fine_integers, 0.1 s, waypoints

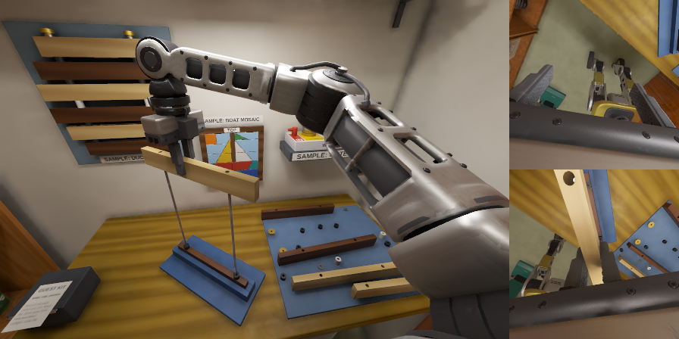R 504 -104 390, 0 0 -100, 48 -88 0, 18. L 330 219 446, 0 0 -100, 0 -100 0, 110. Base. Head -32 29. Camera 117 -48 579, 74 -47 -48, -53 -85 0
50375,-10372,39022,30392,7807,-54,1783,33002,21940,44572,31412,14,-7,11000,0,0,0,-5595,5001

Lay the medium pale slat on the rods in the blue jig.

50346,-10361,37808,30394,7979,-3,0,32990,22040,44561,31413,16,-4,11000,-2,-6,-1,-5642,5081
